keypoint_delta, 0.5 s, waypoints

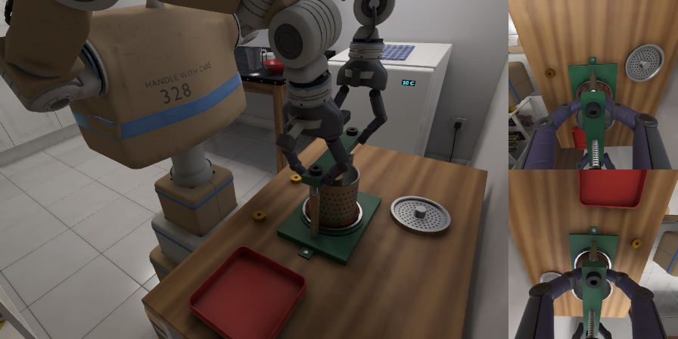R 79 290 415, 10 98 14, -80 0 60, 27, tips 0 -21 145, 0 22 146. L 177 290 548, -11 98 -14, 80 0 -60, 27, tips 0 22 145, 0 -22 146. Base. Camera 459, -5 54 84, 100 9 0

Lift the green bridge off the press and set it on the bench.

R476445518487499509511499492t500526488i500464482 L476444518488500509511500492t500474489i500538481 B500500500
